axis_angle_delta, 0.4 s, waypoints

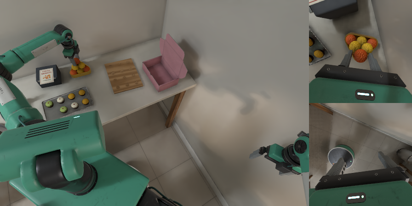R 448 -529 1123, 0 0 -100, 0 -100 0, 110. L 547 612 938, 1 -1 -100, 91 43 1, 51. Base. Camera 79 -161 1785, 48 19 -86, 50 -86 9

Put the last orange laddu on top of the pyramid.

right position: 0.0 0.0 0.0; rotation: 0.10 -1.00 -0.02 0.1
left position: -0.5 -0.3 5.0; rotation: 0.38 -0.91 0.19 0.1
base: 0.0 0.0 0.0
